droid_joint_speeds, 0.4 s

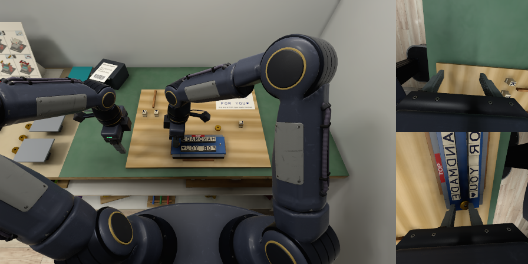R joints -27 51 10 93 -18 49 -42, 402 82 875, -12 15 -98, -99 -2 12, 29. L joints 28 22 28 116 -40 51 -64, 391 260 899, 0 0 -100, 100 0 0, 82. Torso joints 497. Base. Head 0 58. Camera 42 1 1496, 54 0 -84, 0 -100 0

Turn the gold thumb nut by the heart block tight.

[-0.12, -0.05, -0.04, 0.01, -0.08, 0.06, 0.05, 0.73, 0.00, 0.00, 0.00, 0.00, 0.00, 0.00, 0.00, 0.25, 0.000, 0.000, 0.000, 0.000, 0.00, 0.00]
